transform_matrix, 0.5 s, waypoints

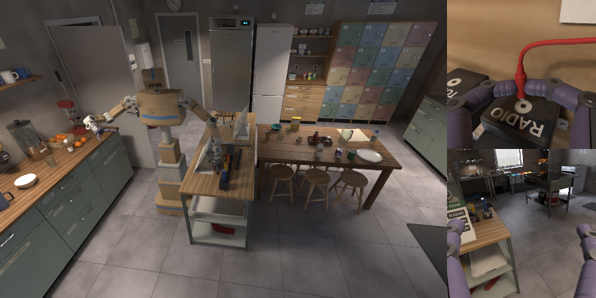R 441 -313 439, 44 89 -7, 89 -45 -13, 126, tips 0 -74 146, 0 74 147. L 391 601 34, 44 9 -89, -90 2 -44, 5, tips 0 11 129, 0 -11 129. Base. Camera 1794 831 1324, -81 -10 -58, -11 99 -2
right matrix: 0.146 0.886 0.441 0.441 0.006 -0.446 0.895 -0.313 0.989 -0.128 -0.070 0.439; gripper: 0.126; thumb: 0.000 -0.074 0.146; index: 0.000 0.074 0.147
left matrix: 0.021 -0.897 0.441 0.391 -0.996 0.019 0.086 0.601 -0.086 -0.441 -0.894 0.034; gripper: 0.005; thumb: 0.000 0.011 0.129; index: 0.000 -0.011 0.129
base: 0.000 0.000 0.000

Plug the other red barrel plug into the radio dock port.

right matrix: 0.146 0.886 0.440 0.441 0.005 -0.446 0.895 -0.313 0.989 -0.128 -0.070 0.439
left matrix: 0.014 -0.897 0.441 0.392 -0.996 0.025 0.084 0.613 -0.086 -0.441 -0.893 0.032; gripper: 0.000; thumb: 0.000 -0.003 0.119; index: 0.000 0.012 0.113
